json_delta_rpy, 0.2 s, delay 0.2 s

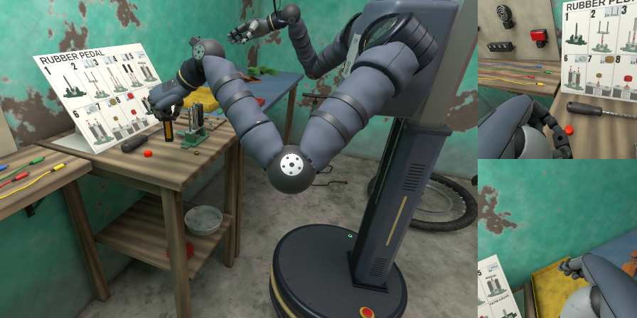R 511 -286 1089, 65 50 -57, 64 -76 7, 96, tips 15 -12 123, 21 106 124, 4 106 125, -13 107 122, -28 104 102. L 598 207 928, 19 -38 -91, -90 -43 0, 9, tips 15 -30 124, 15 -63 125, 6 -44 64, -10 -41 57, -22 -41 52. Base. Camera 271 870 1190, 16 -86 -48, -98 -20 3

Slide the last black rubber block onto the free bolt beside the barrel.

{"left": {"position": {"x": -6.6, "y": -34.3, "z": 26.7}, "rotation": {"roll": 0.0, "pitch": 0.0, "yaw": -12.1}, "grip": 0.00}}
